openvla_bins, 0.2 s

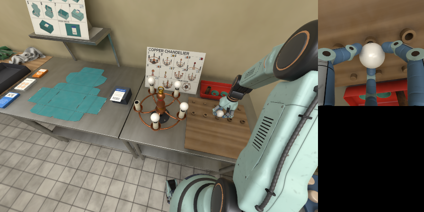R 393 48 741, 0 60 80, -57 -66 49, 38, tips 0 -25 146, 25 14 146, -24 14 146. Base. Head -4 54. Camera 1547, 0 -59 -81

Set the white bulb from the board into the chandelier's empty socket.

128 123 120 128 128 128 42 128 128 128 128 128 128 128 128 129 128 128 128 128 128
